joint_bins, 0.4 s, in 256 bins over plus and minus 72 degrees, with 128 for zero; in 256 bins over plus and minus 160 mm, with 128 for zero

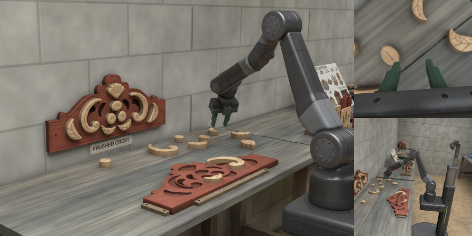R joints 12 40 81 -16 36 33, 647 -225 83, 37 -24 -90, -56 -83 -1, 44. Torso joints 373. Base. Camera -462 1423 533, 62 -76 -21, -78 -63 1

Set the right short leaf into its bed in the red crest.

135 148 95 134 139 118 101 128 128 128 128
